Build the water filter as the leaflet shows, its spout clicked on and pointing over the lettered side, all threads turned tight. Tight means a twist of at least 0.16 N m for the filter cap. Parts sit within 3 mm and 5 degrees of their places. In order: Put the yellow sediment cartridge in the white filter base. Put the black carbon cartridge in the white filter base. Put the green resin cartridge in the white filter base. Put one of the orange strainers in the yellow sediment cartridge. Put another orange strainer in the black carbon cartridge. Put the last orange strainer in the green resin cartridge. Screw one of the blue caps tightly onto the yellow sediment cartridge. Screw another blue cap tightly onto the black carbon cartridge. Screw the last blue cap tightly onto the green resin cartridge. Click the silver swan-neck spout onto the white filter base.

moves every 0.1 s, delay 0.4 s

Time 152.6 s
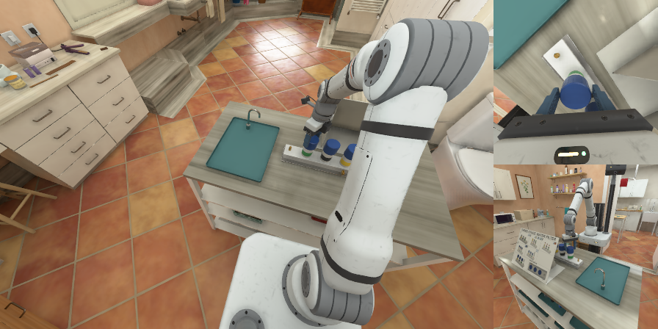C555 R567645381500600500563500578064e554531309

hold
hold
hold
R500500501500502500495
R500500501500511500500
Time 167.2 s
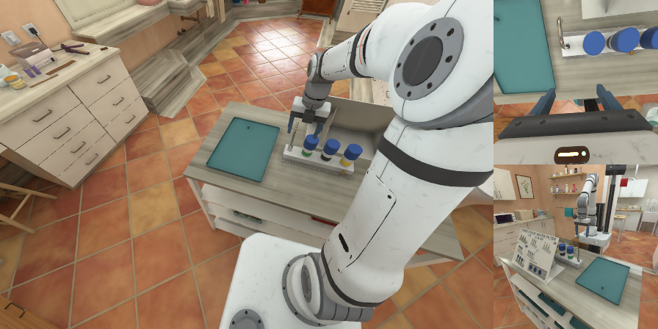C555 R548619365499600499595500468080e545518284

done
